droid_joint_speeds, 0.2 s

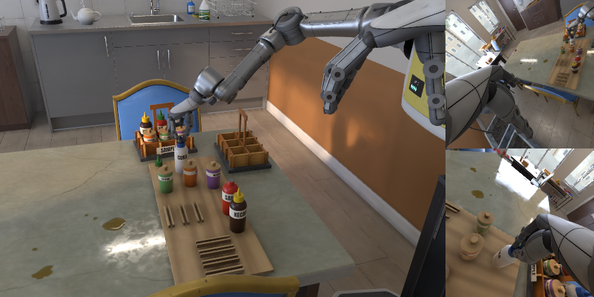R joints 60 65 -92 83 49 -25 57, 732 -416 148, 0 0 -100, 99 11 0, 0, tips 17 41 134, 26 58 135, 7 57 134, -11 44 67. L joints 21 86 26 130 103 -93 25, 455 400 589, 0 0 -100, -91 42 0, 104, tips 9 10 133, 25 -112 135, 7 -113 135, -11 -113 131. Torso joints 835. Base. Camera 694 828 763, -8 -88 -47, -100 8 1

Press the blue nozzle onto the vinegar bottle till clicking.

[0.02, 0.04, 0.01, 0.06, 0.00, -0.03, 0.00, 1.00, 0.000, 0.000, 0.000, 0.000, 0.000, 0.000, 0.000, 0.000, 0.000, 0.000, 0.005, -0.006, -0.02, -0.01, 0.05, 0.02, 0.01, -0.02, 0.01, 0.00, 0.000, 0.000, 0.000, 0.000, 0.000, 0.000, 0.000, 0.000, 0.000, 0.000, 0.000, 0.000, 0.002, 0.000, 0.000, 0.00]
